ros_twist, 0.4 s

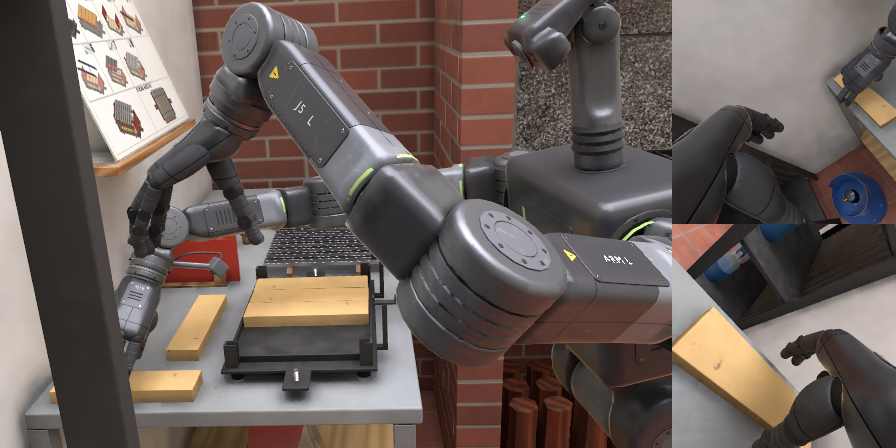R 715 -124 861, 33 -6 -94, 17 98 0, 92, tips 15 -7 124, 24 100 126, 6 101 125, -10 40 66, -21 39 59. L 556 95 1136, -5 -3 -100, -97 23 4, 96, tips 15 12 123, 21 -106 124, 4 -106 125, -13 -107 122, -28 -104 102. Base. Camera 491 776 1364, -11 -94 -31, -99 14 -5

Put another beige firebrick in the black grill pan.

right_twist: {linear: {x: 0.000, y: 0.002, z: -0.012}, angular: {x: 0.00, y: 0.00, z: 0.00}}
right_gripper: {position: 0.086}
right_thumb: {thumb_x: 0.000, thumb_y: 0.012, thumb_z: 0.000}
right_index: {index_x: 0.000, index_y: -0.012, index_z: 0.000}
right_middle: {middle_x: 0.000, middle_y: -0.013, middle_z: 0.000}
right_ring: {ring_x: 0.000, ring_y: 0.000, ring_z: 0.000}
right_little: {little_x: 0.000, little_y: 0.000, little_z: 0.000}
left_twist: {linear: {x: 0.000, y: 0.000, z: 0.000}, angular: {x: 0.00, y: 0.00, z: 0.00}}
left_gripper: {position: 0.096}
left_thumb: {thumb_x: 0.000, thumb_y: 0.000, thumb_z: 0.000}
left_index: {index_x: 0.000, index_y: 0.000, index_z: 0.000}
left_middle: {middle_x: 0.000, middle_y: 0.000, middle_z: 0.000}
left_ring: {ring_x: 0.000, ring_y: 0.000, ring_z: 0.000}
left_little: {little_x: 0.000, little_y: 0.000, little_z: 0.000}
cmd_vel: {linear: {x: 0.000, y: 0.000}, angular: {z: 0.000}}
